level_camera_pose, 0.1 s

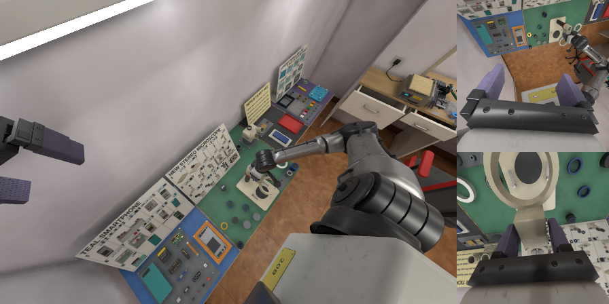R 153 750 257, 0 100 0, -66 0 -75, 54. L -277 218 78, 27 96 5, 82 -26 51, 94. Base. Camera 971, 0 89 46, 100 0 0
R538687314500600500434500425054 L431555270527596505582474551094 B500500500

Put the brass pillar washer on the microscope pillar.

R538686314 L431554270
